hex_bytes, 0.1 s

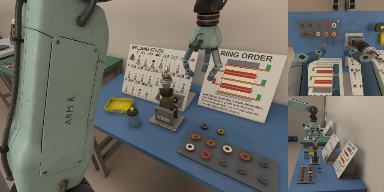R 171 257 490, 1 100 -1, -44 1 90, 50, tips 0 -38 147, 27 15 147, -26 15 147. Base. Camera 559, -5 57 82, 100 8 0

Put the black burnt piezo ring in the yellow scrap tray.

86E90F7AE800800800B718008008007E67EC7FA81B7ED7F9800800800
